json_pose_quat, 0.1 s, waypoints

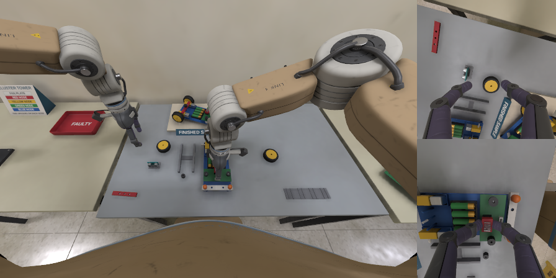R 312 -34 865, -3 0 -100, -100 2 3, 12, tips 0 -14 145, 0 15 146. L 420 269 935, 0 1 -100, 96 28 0, 53, tips 0 35 146, 0 -35 147. Base. Head 0 54. Camera 93 2 1374, 58 0 -81, 0 -100 0
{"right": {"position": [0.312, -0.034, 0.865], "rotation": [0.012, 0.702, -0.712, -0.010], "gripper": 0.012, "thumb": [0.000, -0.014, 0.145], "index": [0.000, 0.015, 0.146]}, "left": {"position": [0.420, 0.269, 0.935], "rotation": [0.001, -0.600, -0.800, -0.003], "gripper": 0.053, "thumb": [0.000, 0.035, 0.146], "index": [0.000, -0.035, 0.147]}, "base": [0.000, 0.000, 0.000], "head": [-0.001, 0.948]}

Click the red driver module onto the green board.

{"right": {"position": [0.312, -0.034, 0.857], "rotation": [0.009, 0.702, -0.712, -0.007], "gripper": 0.000, "thumb": [0.000, 0.015, 0.128], "index": [0.000, -0.028, 0.117]}, "left": {"rotation": [0.002, -0.600, -0.800, -0.004]}, "head": [0.001, 0.948]}
